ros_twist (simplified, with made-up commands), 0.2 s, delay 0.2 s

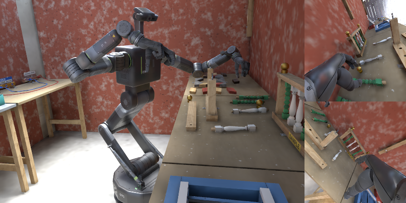R 453 -327 1135, 33 -7 -94, 73 65 21, 96, tips 15 -12 123, 23 106 124, 6 106 125, -10 40 66, -22 39 60. L 552 396 981, 17 -35 -92, -79 51 -34, 42, tips 15 -19 124, 24 -76 125, 6 -76 125, -10 -41 66, -21 -39 59. Base. Camera 1108 -1130 1267, -64 72 -27, 76 65 -6

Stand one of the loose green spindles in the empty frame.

right_twist: {linear: {x: 0.000, y: 0.000, z: 0.000}, angular: {x: 0.00, y: 0.00, z: 0.00}}
right_gripper: {position: 0.096}
right_thumb: {thumb_x: 0.000, thumb_y: 0.000, thumb_z: 0.000}
right_index: {index_x: 0.000, index_y: 0.000, index_z: 0.000}
right_middle: {middle_x: 0.000, middle_y: 0.000, middle_z: 0.000}
right_ring: {ring_x: 0.000, ring_y: 0.000, ring_z: 0.000}
right_little: {little_x: 0.000, little_y: 0.000, little_z: 0.000}
left_twist: {linear: {x: 0.000, y: 0.000, z: 0.000}, angular: {x: 0.00, y: 0.00, z: 0.00}}
left_gripper: {position: 0.042}
left_thumb: {thumb_x: 0.000, thumb_y: 0.000, thumb_z: 0.000}
left_index: {index_x: 0.000, index_y: 0.000, index_z: 0.000}
left_middle: {middle_x: 0.000, middle_y: 0.000, middle_z: 0.000}
left_ring: {ring_x: 0.000, ring_y: 0.000, ring_z: 0.000}
left_little: {little_x: 0.000, little_y: 0.000, little_z: 0.000}
cmd_vel: {linear: {x: 0.072, y: -0.016}, angular: {z: -0.02}}
